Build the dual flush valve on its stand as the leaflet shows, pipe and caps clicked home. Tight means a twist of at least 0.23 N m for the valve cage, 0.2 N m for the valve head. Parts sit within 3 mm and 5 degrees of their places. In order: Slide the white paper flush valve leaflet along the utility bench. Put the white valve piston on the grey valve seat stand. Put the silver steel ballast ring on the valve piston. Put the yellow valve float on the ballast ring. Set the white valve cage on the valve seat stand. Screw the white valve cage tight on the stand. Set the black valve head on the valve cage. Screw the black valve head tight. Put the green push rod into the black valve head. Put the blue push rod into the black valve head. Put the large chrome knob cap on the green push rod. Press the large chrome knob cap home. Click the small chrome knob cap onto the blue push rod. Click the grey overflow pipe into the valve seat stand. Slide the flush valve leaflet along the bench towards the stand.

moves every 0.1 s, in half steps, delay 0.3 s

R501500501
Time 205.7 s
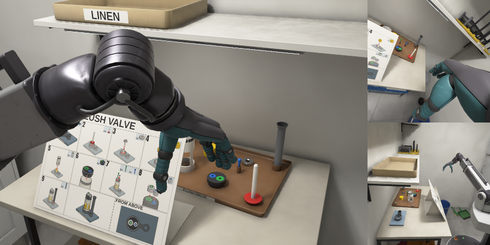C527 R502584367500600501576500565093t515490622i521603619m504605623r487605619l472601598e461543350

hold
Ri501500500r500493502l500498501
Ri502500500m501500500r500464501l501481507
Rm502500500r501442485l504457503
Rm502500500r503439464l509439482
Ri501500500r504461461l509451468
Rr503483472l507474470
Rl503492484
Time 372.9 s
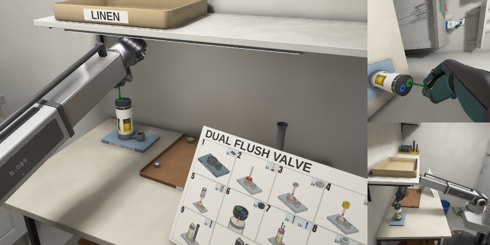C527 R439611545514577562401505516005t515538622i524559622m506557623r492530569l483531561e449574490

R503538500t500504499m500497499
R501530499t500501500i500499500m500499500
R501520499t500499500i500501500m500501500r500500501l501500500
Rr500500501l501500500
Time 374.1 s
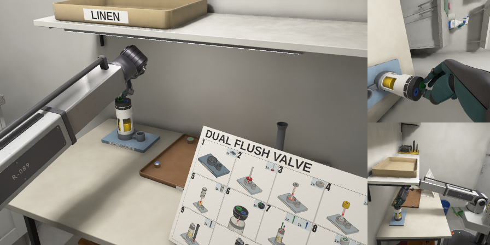C527 R438622545514577562401505516016t515532623i524564622m506563623r492530570l482531562e449584490

Rr500501502l500501502
R503498497m500501500
R508482488i500499500
R517468475
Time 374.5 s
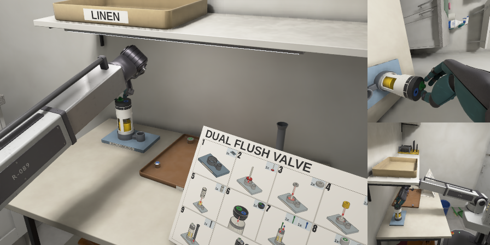C527 R438622545514577562401505516022t515529622i524567623m506565623r491531577l482532568e449584490

R536472446l500500501
R553488418
R564498406500504500500
R569500406500508500500
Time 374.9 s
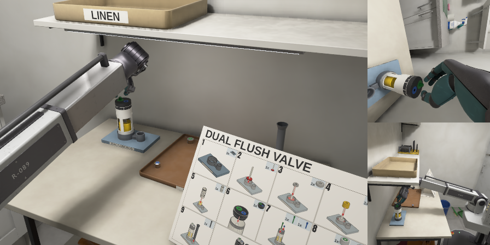C527 R442617539514577562401505516022t515529622i524566623m506566623r492531578l482533569e452580485

R576500410500514500500l501500501
R583500418500522500500
R587500428499530501500
R593500433499536501500l500500501
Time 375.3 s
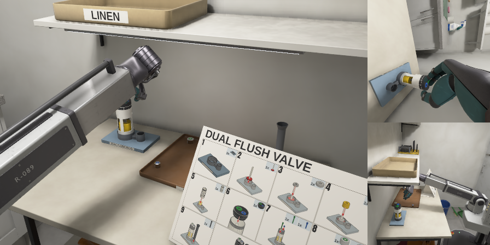C527 R456617520517577562402505521022t515529622i524566623m506566623r492531578l482532570e461580466

R596500439500542500500
R599500442500546500500
R599504444501548501500
R601508449503550500500
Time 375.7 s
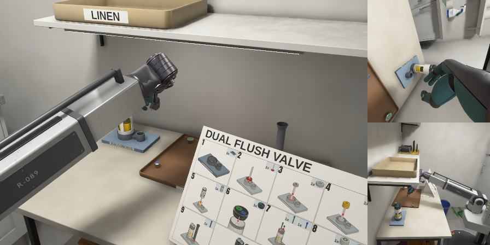C527 R478617504534577554413504548022t515529622i524566623m506566623r492532578l482532570e469581450

R601514454501554499500
R603520461500556500500
R605530468501560499500
R605536474501562499500
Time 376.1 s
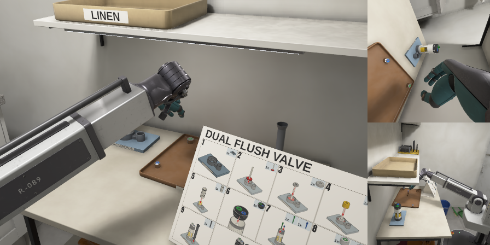C527 R497618494548577542432503573022t515529622i524566623m506566623r492532578l482532571e475582439

R602542480501566499500
R601546487503566500500
R595550494504564498500
R585548499503558497500
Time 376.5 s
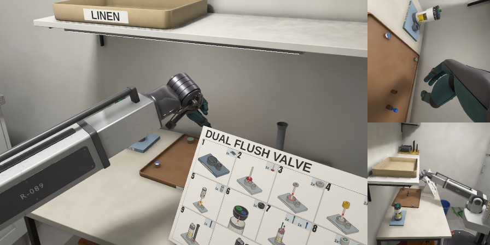C527 R519626487561577518470502595022t515529622i524566623m506566623r492532578l482532571e481588437

R565538500500544497500
R544526502500530497500
R521512503501516499500
hold
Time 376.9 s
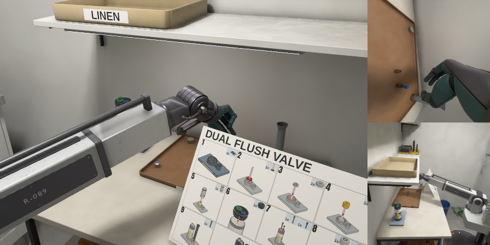C527 R536635485563577494509500600022t515529622i524566623m506566623r492532578l482532571e486597444

hold
hold
hold
hold
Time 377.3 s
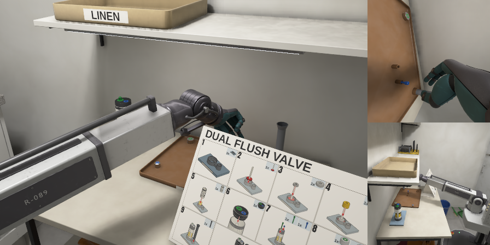C527 R539637486563577490516500599022t515529622i524566623m506566623r492532578l482532571e487598447

hold
R504518501
R507538501
R507554501
R507556501
R504554501
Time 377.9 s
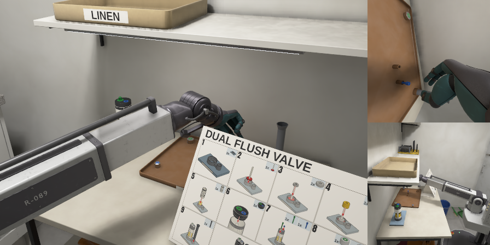C527 R539641486563577490516500599022t515529622i524566623m506566623r492532578l482532571e487601447

R504542501t500501500i500499500m500497499
R503530500t500504500i500496500m500494500
R503524500
R500516500t500504500i500496499m500495500
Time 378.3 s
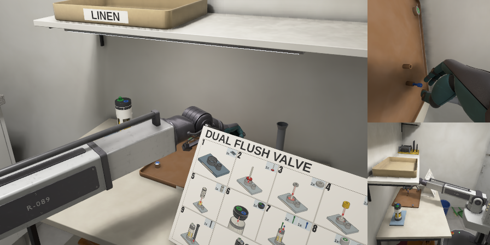C527 R540651486563577490516500599021t515529622i524566623m506565623r492532578l482532571e488610447

Rt500504500i500495499m500495500
Rm500495500
Rt500503500i500499500m500495500
Rt500504500m500494500
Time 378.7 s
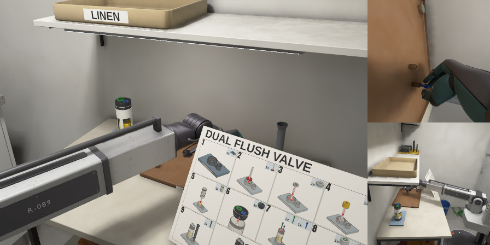C527 R540655486563577490516500599011t515534622i524561622m506558623r492532578l482532571e488613447

Rt500499500m500499499
Ri500499500m500500499
hold
hold
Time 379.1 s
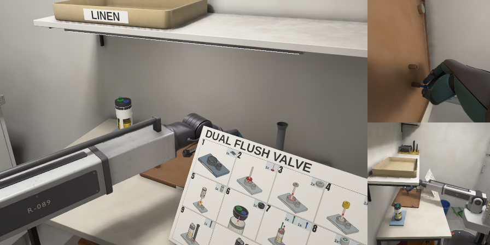C527 R540655486563577490516500599007t515535622i524559622m506555624r492532578l482532571e488613447

Ri500496499
Ri500495499
hold
Rt500504499i499500500m500498499l501500500
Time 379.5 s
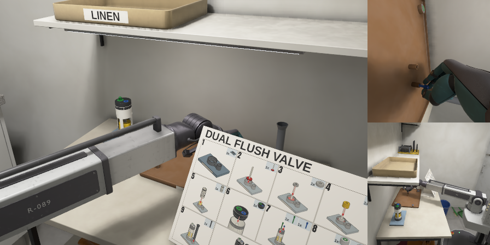C527 R540655486563577490516500599008t515534622i524558622m506556623r492532578l482532571e488613447

Rt500506499i499499500r500499496l501500497
Rm500497499l501499496
Ri500498499r500499496
Rr500499496l501500497
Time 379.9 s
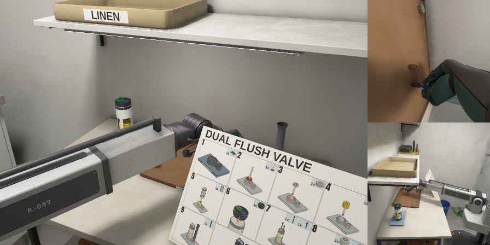C527 R540655486563577490516500599006t515535622i524556622m506555623r492531578l482532570e488613447

R501498499r500499496
Rr500499496l501500498
hold
hold
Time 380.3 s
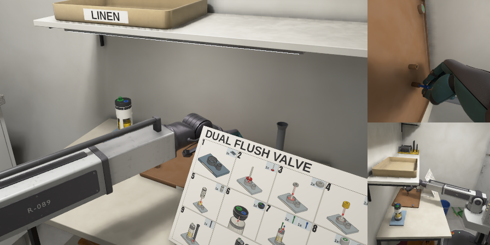C527 R540654486563577490516500599005t515535622i524556621m507555623r492530573l482531565e488613447

R500476500
R496452502
R475442515499496499500
R452448532499490499500
R430456544499480501500
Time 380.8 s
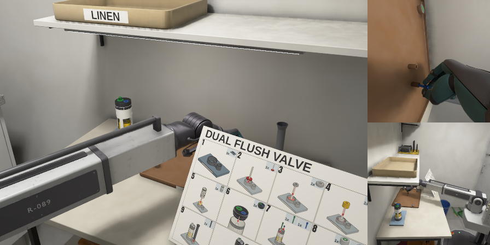C527 R540651486563577490516500599005t515535622i524556621m507555623r492529571l483531564e488609447

R415462552500472500500
R409466555500468500500
R411468557501466501500t501505498r500500498l501500500
R411468557500466503500t501506498i499497500m499497499l501500499
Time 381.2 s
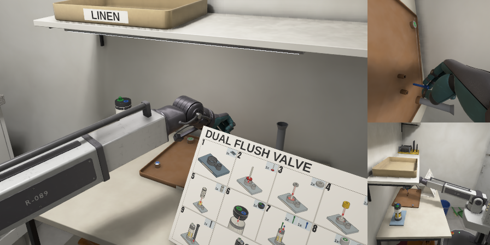C527 R529640493564576496506501600005t515536622i524556621m507555623r492529571l483531564e478601451

R411468557501466501500r500500497
R409466558500466500500l501500499
R411468557500466500500r500500497
R412466555500464503500
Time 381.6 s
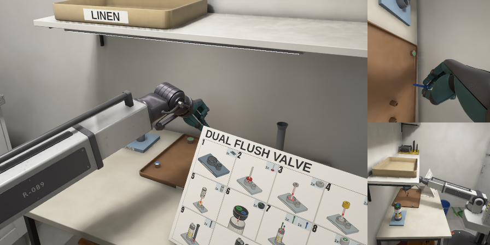C527 R509633506564576511483501598004t515536622i524557622m506555623r492529570l483531563e467595456

R411466557500460503500
R412468555501456501500
R413466556501452501500
R413466556501448501500
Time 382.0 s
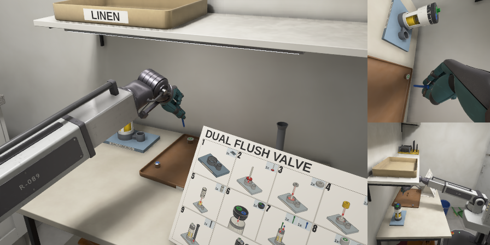C527 R490626518559577526459501591004t515536622i524556622m506554623r492529569l483531562e459589462

R413466556499444501500
R413466556499440501500
R419468556501438501500
R423470555501438501500
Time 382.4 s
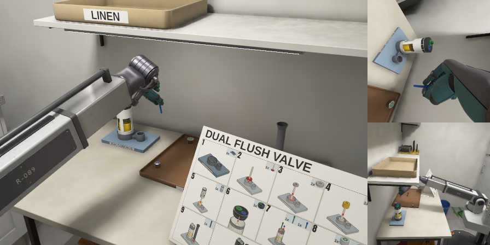C527 R470619530546576545430501571004t515536622i524556622m506554623r492529569l483531562e455582471

R431472549500442503500
R448478536500454503500
R467484524500468503500
R486492512500484503500
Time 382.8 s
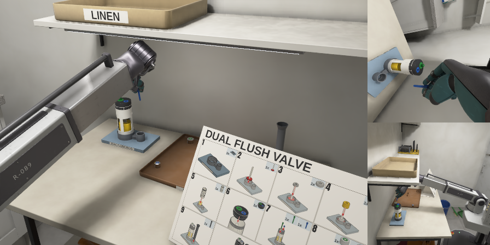C527 R452612542524576560407501536004t515536622i524556622m506554623r492529569l483531562e456576486

hold
hold
hold
hold
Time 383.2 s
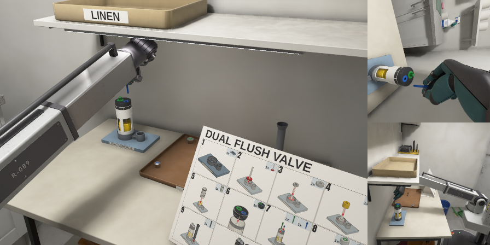C527 R445610547511577563401500517004t515536622i524556622m506554623r492529569l483531562e456574492

hold
Rt500505498r499500498l501500500
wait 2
R498506487493500499500t500503499r500500499l501500501
R496510475487500499500r500501500
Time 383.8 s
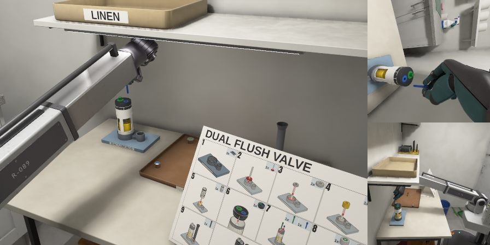C527 R445610547510577563401500517004t515536622i524556622m506554623r492529568l483531561e456575492

R496512472484500499500r500500501l501501502
R498510479486500501500i500498500
R499508489489500501500
R500506497492500500500
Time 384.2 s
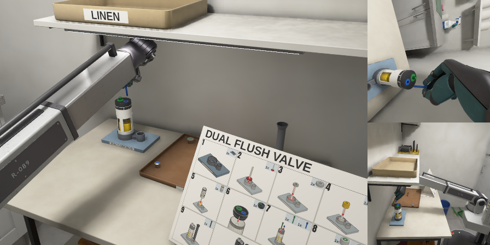C527 R444612543511581558401501517004t514536622i523556621m506554623r492530569l483531562e455574491

R501506501494500500500
R503508503494500500500
R503508503494500500500
R503508503494500500500
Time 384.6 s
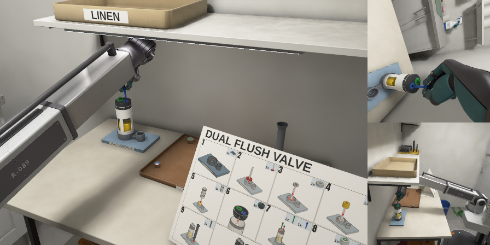C527 R444614542511585552401502517004t514536622i524556621m506554623r492529570l483531562e455574492

R501504501
hold
hold
hold
